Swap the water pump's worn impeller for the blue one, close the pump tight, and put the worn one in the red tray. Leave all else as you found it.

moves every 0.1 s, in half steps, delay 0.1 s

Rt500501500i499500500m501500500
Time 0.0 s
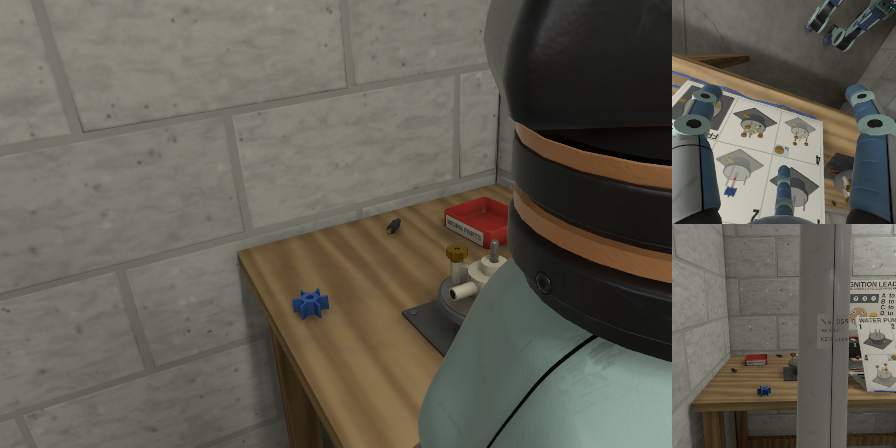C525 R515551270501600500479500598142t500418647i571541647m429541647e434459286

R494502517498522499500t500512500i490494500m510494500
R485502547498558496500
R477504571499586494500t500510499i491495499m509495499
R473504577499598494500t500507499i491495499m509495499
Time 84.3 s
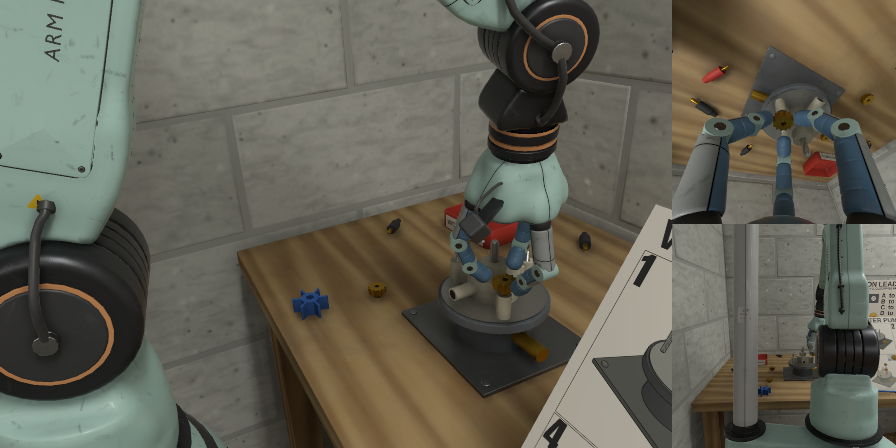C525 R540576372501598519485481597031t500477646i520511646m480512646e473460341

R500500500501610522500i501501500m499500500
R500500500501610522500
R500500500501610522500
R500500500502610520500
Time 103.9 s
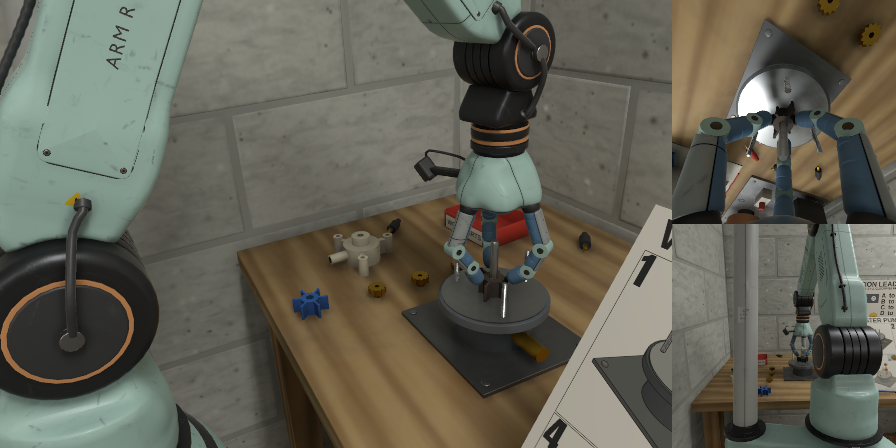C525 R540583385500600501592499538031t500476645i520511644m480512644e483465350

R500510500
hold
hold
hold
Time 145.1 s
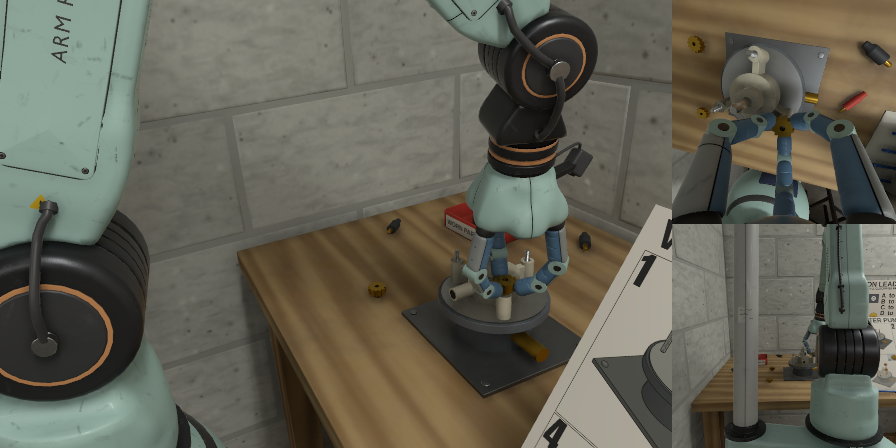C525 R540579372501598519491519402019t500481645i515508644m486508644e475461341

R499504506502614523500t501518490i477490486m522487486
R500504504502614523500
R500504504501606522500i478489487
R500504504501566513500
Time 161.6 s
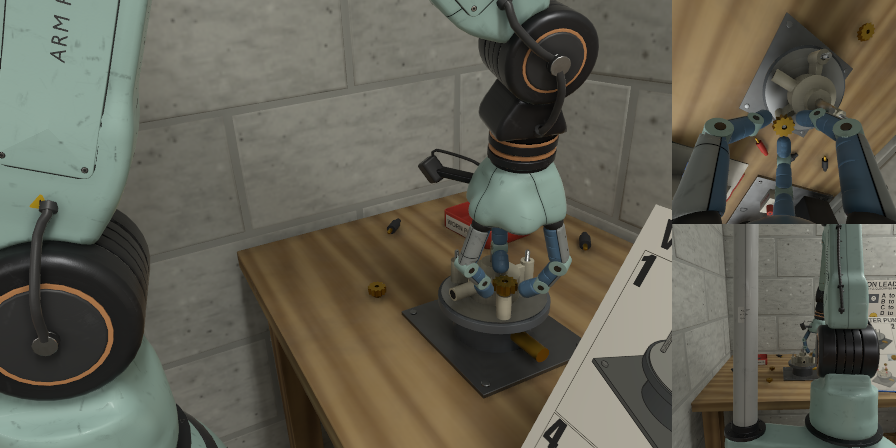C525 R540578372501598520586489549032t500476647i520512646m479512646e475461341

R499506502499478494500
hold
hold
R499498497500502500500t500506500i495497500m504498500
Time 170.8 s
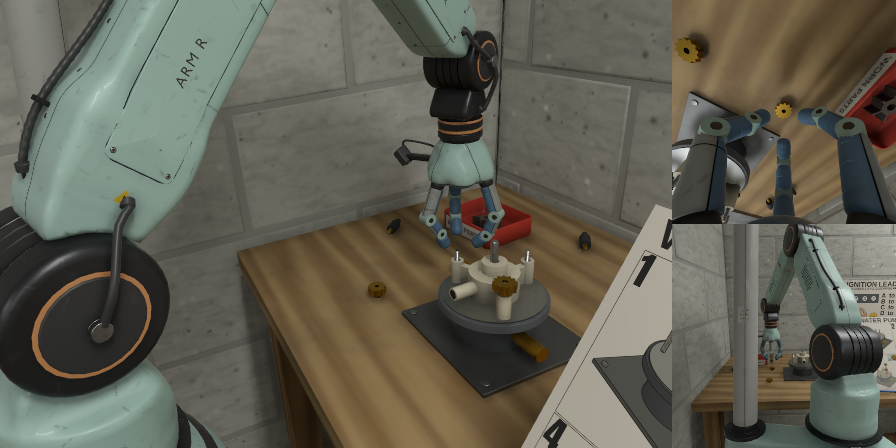C525 R538590424500600501590499543038t500474646i524513647m477513646e490477371

hold
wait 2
R503530499500486500500t500502500i496498499m503499499
R503556499500474500500t500505498i492496497m508496497
R502558501500480500500t500500501i500501500m500500501
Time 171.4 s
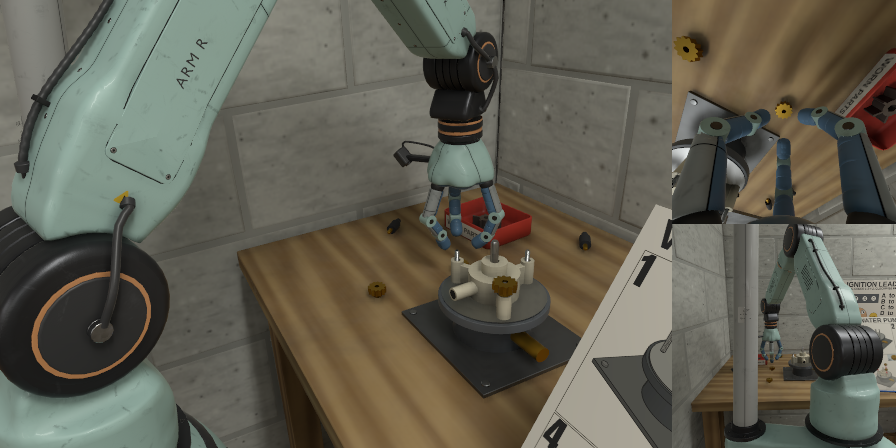C525 R538594423500600500587500549035t500475646i522512646m478513646e493479373

R500540500t500498501i503502501
R498522499m496502502
hold
hold
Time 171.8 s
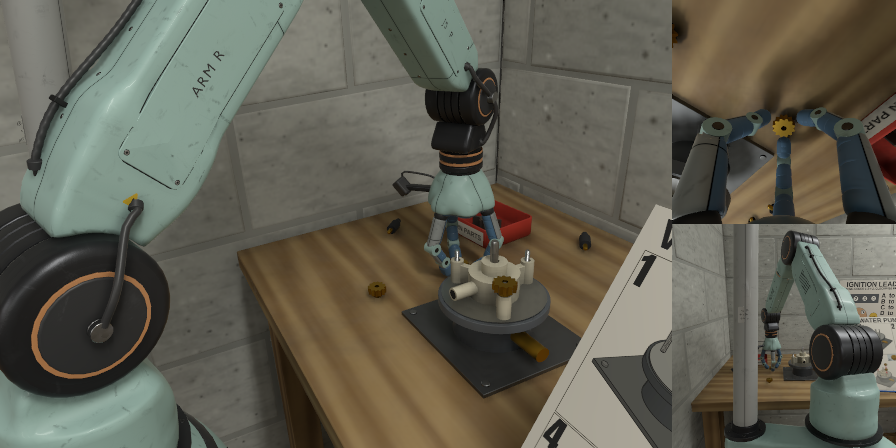C525 R538601423500600500584500554036t500474647i523513646m478513647e494481375

hold
Rt500510500i491495500m505497500
hold
Rt500505500i496497500m505497500
Rt500503500i499499500m505497500
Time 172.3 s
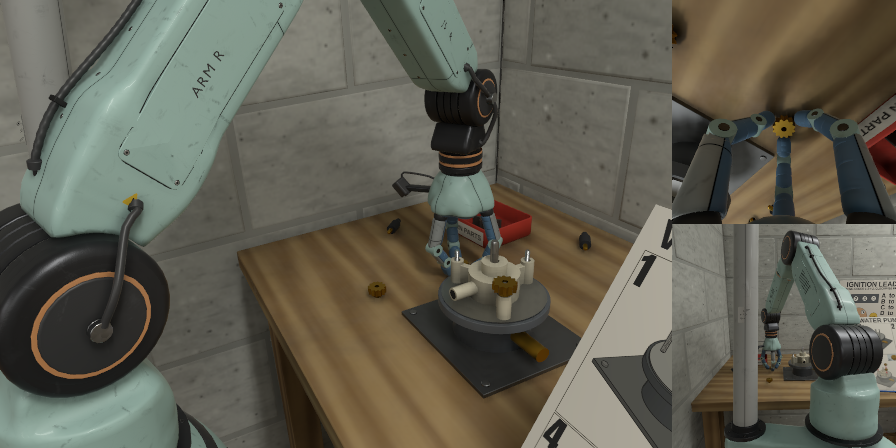C525 R538601423500600500584500554025t500481647i517510647m480511647e494481375

Rt500505498i494496497m506497497
Rt500513494i484491492m514492492
Rt500516492i480488488m518490489
hold
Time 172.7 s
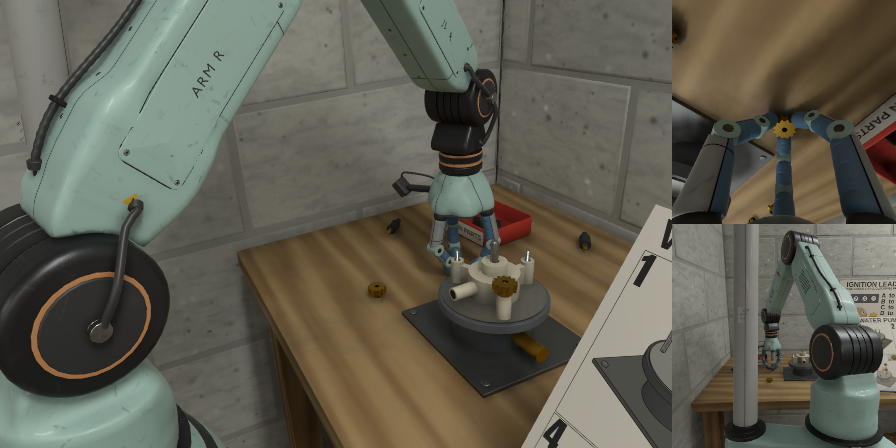C525 R538601423500600500584499554020t500483646i516509646m484509646e494481375

R500492500
R500478500
R500462500m517490490
R500450500
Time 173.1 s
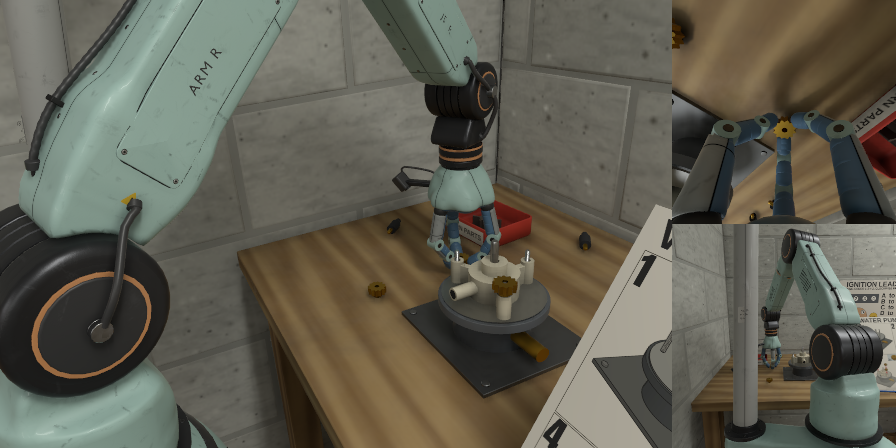C525 R538598423501600500584499554020t500483646i515509646m484509646e494480374

R500458500
R500480500
R500496500
hold
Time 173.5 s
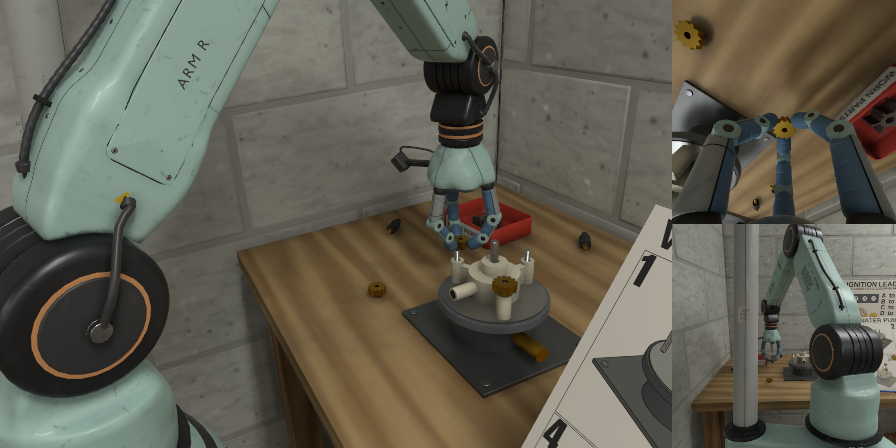C525 R538591423500600500584499554020t500483646i515509646m484509646e491477371

hold
R506472487500480500500
R512442470500458500500
R518422452500436500500t500516491i480488488m518490489
R526416440500418500500t500518490i478487486m521488487
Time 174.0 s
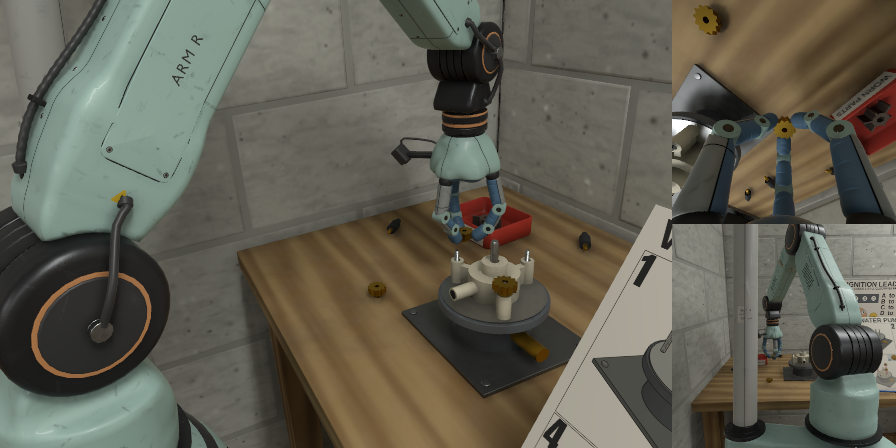C525 R540585421501600500575499566020t500483646i515509646m484509646e489474368

R528426433500404500500t500520489i476485484m523487485
R530444426497396501500t500520489i475484482m524486484
R531460425497394501500
R532472426497394501500
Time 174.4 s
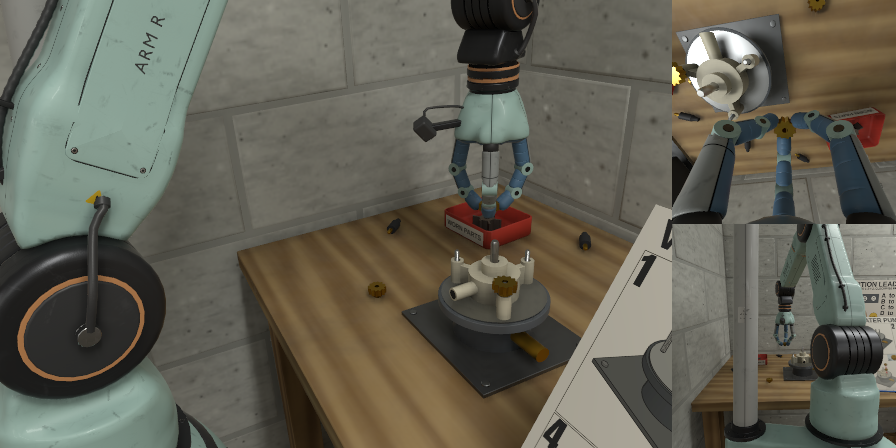C525 R545570406501600501517499599019t500484646i515509646m484509646e484468357

R528492433498400499500
R524510442498414499500
R515528465498450499500
R506538487500482500500
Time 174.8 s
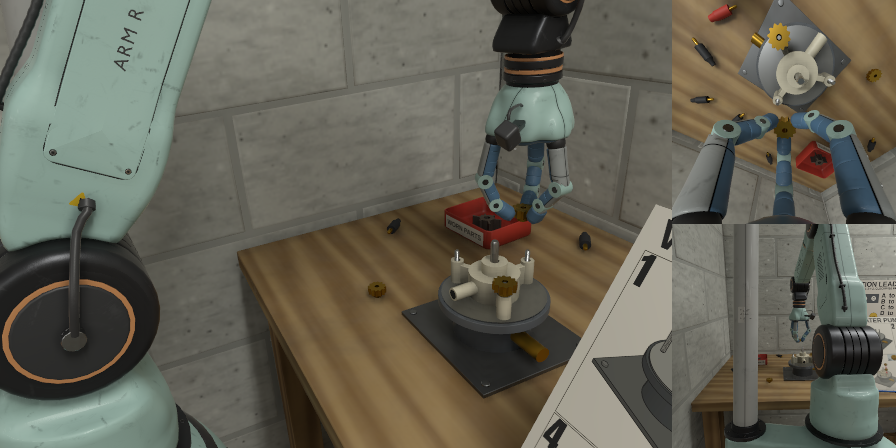C525 R551567392501600501447500585019t500484646i515509646m484509646e484466351

R500526500t500518490i477486485m521487487
R499508502498500499500t500514493i482489489m516490491
hold
hold
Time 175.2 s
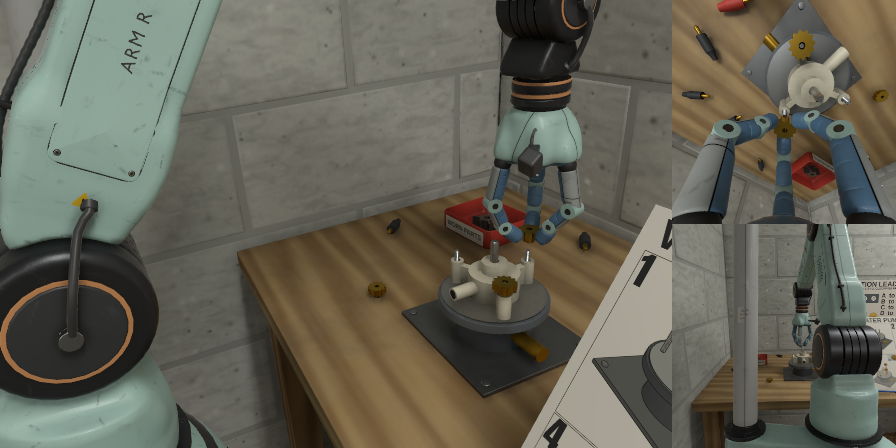C525 R552573390501600501441500580019t500484646i515509646m484509646e486467352

hold
hold
hold
R500508500
R501514498
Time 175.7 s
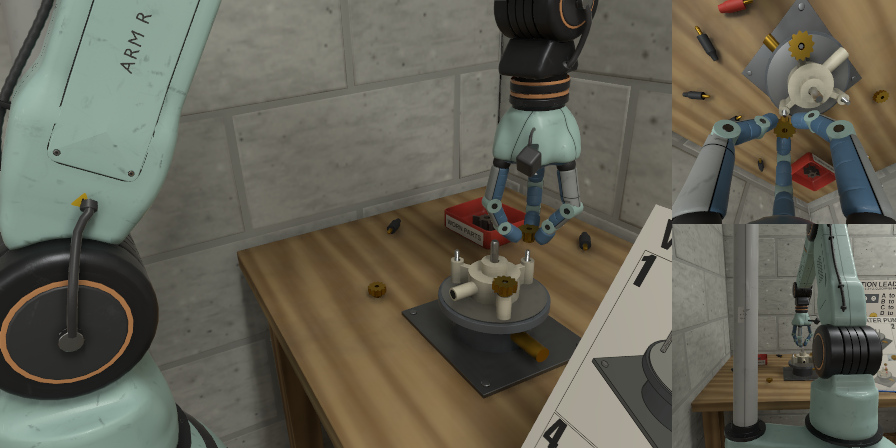C525 R552573390501600500441500580019t500484646i515509646m483509646e486467352

R501514498
R500510500
R500508500
R500508500
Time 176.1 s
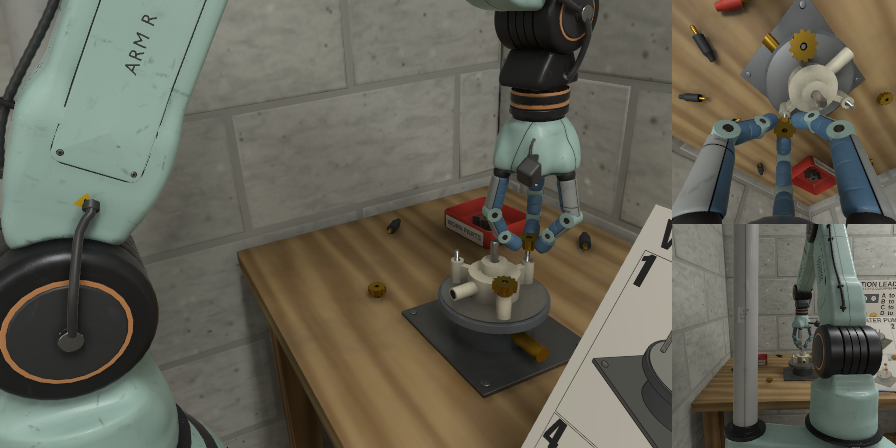C525 R552576390501600500441500580019t500484646i515509646m483509646e487468353

R500508500
R500508500t501516492i481487488m519490489
Rt501515493i482488490m517491491
hold
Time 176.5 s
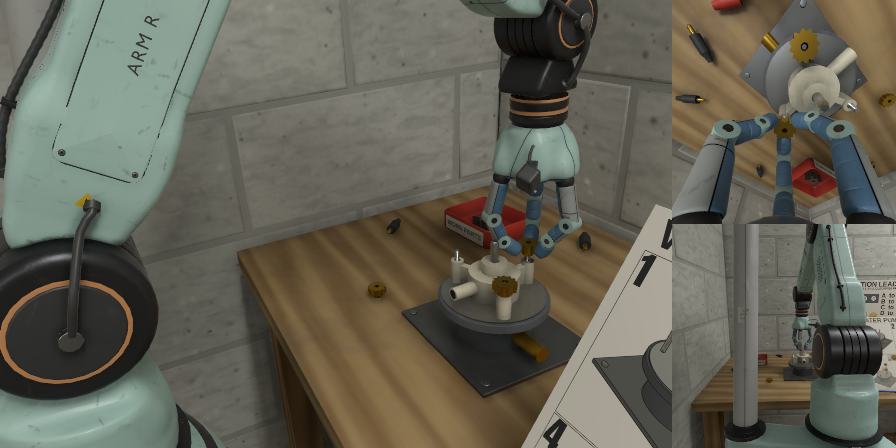C525 R552577390501600500441500580019t500484646i515509646m484509646e488468353

Ri482488489m517490491
hold
hold
R500504500
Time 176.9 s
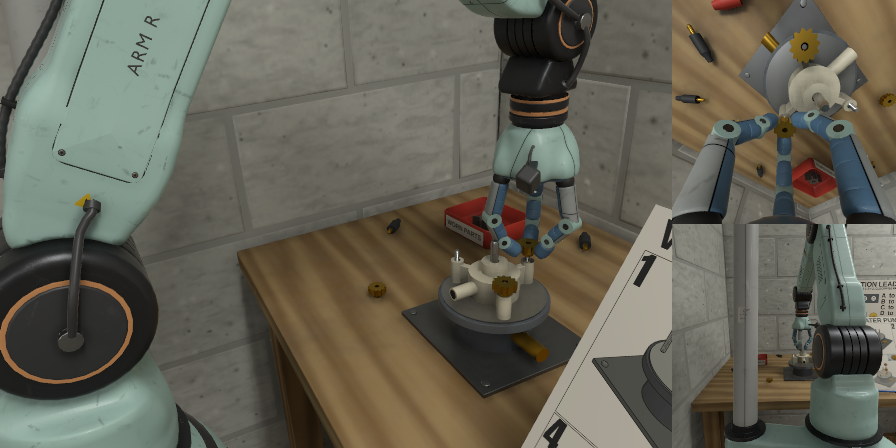C525 R552577390501600500441500580020t500484646i516509646m484510646e488468353

R500510500
R500512500
R500510500
Rt501517492i478487487m519488489
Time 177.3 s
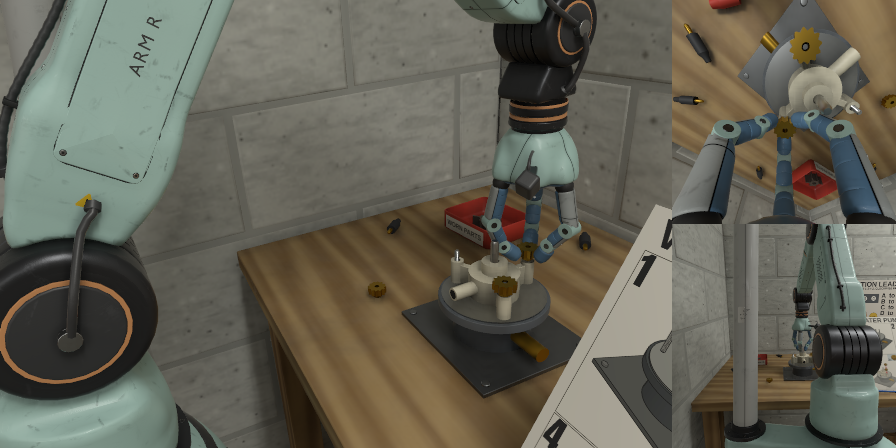C525 R552579390501600500441500580020t500484646i516509646m484510646e488468353

Rt501519490i476486485m521487487
Rt501521488i474485482m523485484
Rt501520488
R501506503499506502500t501520489m523486485
R501504503497546505500t501520489i474485483
R501502503495588508500
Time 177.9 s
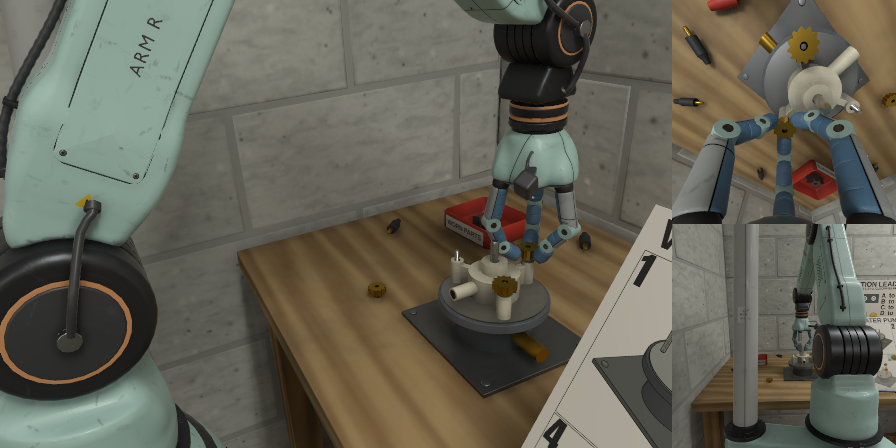C525 R552579390500600500445500584019t500484646i516508646m484509646e488469353

R502502504490608512500
R504502505485612517500
R504504505480612513500
R502504504479612508500t501521488i473486482m521486486
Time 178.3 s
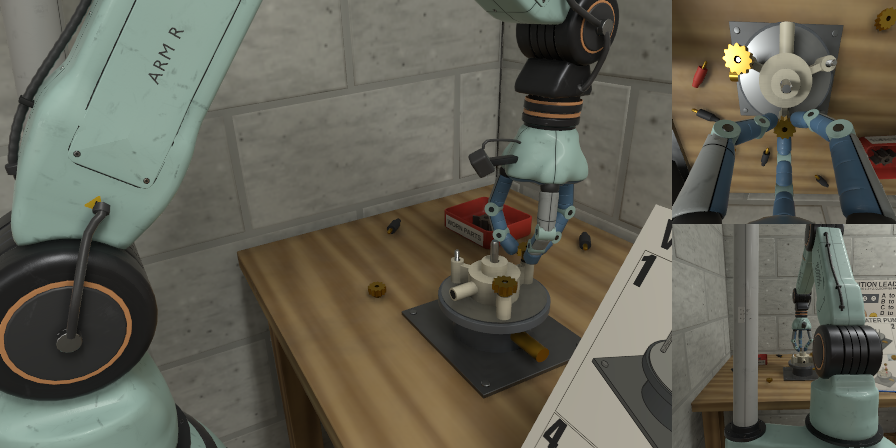C525 R552579390488599495520507598019t500483646i516508646m485509645e493472356

R501502503480610502500
R501502503481612497500t501522488i473488482m520487488
R500502500481612493500
R500502500479610492500
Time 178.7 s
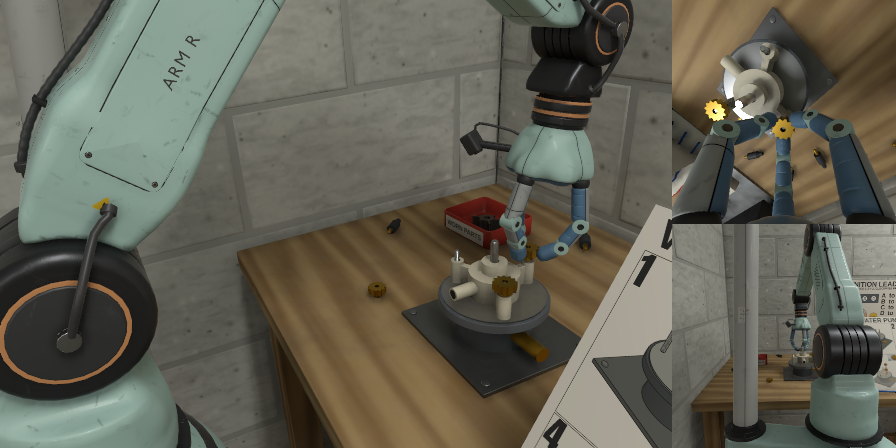C525 R552579390483598493590518540019t500482647i515507645m484508645e496475357

R500502500479610492500t501523487i475488484
R500502500481610493500
R500502500481612493500t501523487i477487486m523488486
R501502498481610493500
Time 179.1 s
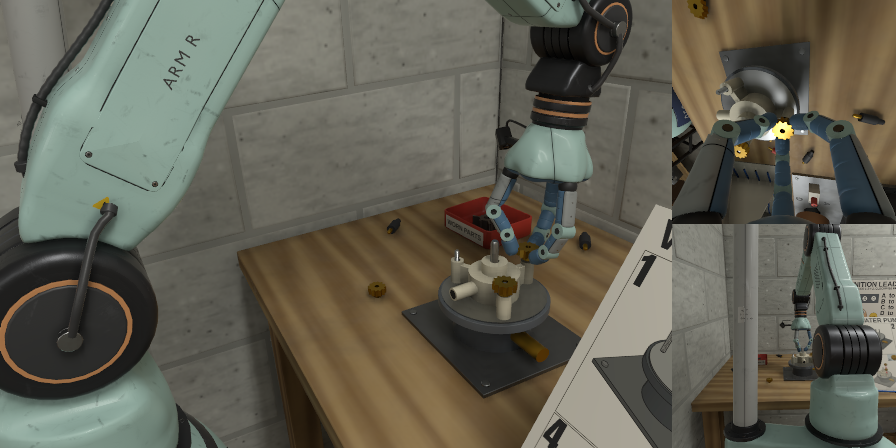C525 R552579390483598493594514468019t500483646i514508644m483508646e496475358

R499502497479610492500
R498502499479612492500t501522487m525487485
R498502499479610492500
R498502499481610493500
